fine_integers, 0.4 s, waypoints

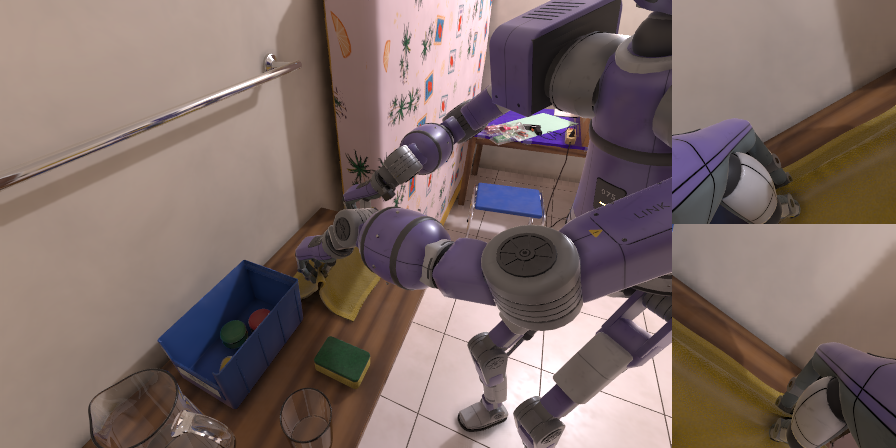R 380 -370 76, 5 -5 -100, 73 -68 7, 0, tips 15 36 124, 22 50 125, 3 49 125, -12 47 122. L 520 -220 75, -2 -12 -99, -73 68 -7, 0, tips 16 -35 124, 21 -50 126, 5 -48 124, -12 -47 122. Camera 610 345 622, -19 -79 -59, -96 28 -7
37980,-36963,7550,28204,12223,461,0,1453,3612,12401,2160,4969,12547,335,4853,12485,-1235,4656,12153,52024,-21981,7538,12179,-28193,1632,0,1550,-3531,12446,2114,-4983,12550,467,-4796,12435,-1240,-4701,12157

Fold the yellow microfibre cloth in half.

40958,-39447,14526,27602,11967,919,56,2150,8018,9813,1731,2184,10969,561,3501,11689,-1235,4647,12153,55007,-24417,14396,12226,-28400,2648,0,2148,-8056,9790,1804,-2268,11047,557,-3634,11720,-1240,-4739,12183
